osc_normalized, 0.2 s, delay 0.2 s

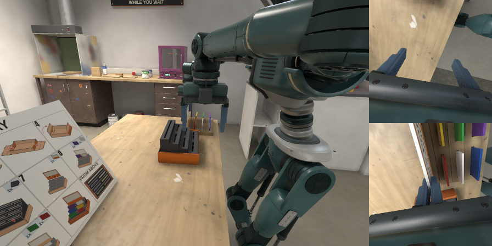R 395 -250 118, 0 0 -100, -100 8 0, 4. L 341 217 205, -1 0 -100, -100 2 1, 94. Base. Camera 372 702 399, 4 -93 -36, -100 -5 2

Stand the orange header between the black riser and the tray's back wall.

[0.042, 0.106, 0.197, -0.004, -0.005, 0.009, 0.91, 0.000, 0.000, 0.000, 0.000, 0.000, 0.000, -0.72, 0.000, 0.000, 0.000]
